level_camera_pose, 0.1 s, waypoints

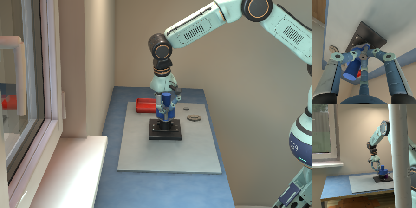R 54 658 1788, 11 97 23, -99 13 -5, 16, tips 0 -17 146, 14 7 146, -12 8 146. Base. Camera 781, 1 34 94, 100 -3 0
R514665697511597523401513495016t500500500i500500500m500500500 B500500500

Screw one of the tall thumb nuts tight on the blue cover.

R514664697515597521402513512002t500501500i499499499m501500499
